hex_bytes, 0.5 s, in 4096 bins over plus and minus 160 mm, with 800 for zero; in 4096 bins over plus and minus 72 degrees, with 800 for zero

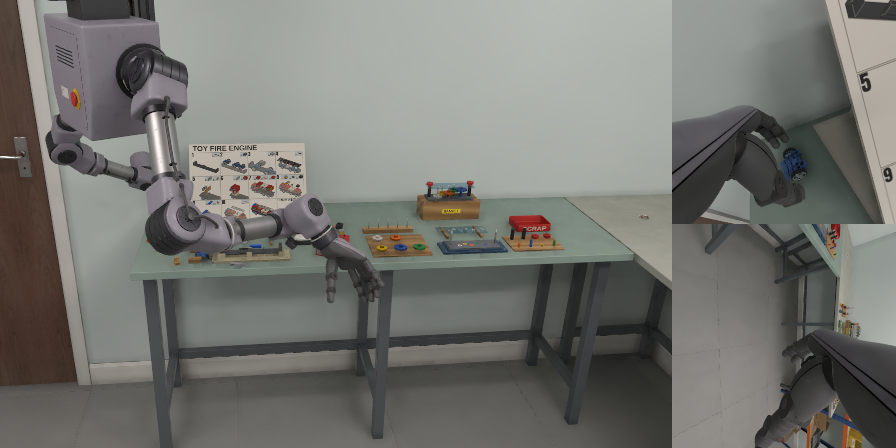R 48 742 1321, 18 76 -62, 75 30 59, 96, tips 15 -12 123, 26 105 124, 5 106 125, -16 106 122, -40 102 103. L -587 871 2235, 31 95 6, 19 0 -98, 62, tips 15 -8 125, 24 -85 126, 5 -85 125, -11 -40 66, -27 -38 60. Base. Camera 934, 1 39 92, 100 -2 0

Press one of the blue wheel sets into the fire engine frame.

8008008008008008000008008008008008008008008008008008008008008008007F27B584480884B7E65B1800800800800800800800800800800800800800800800800800800
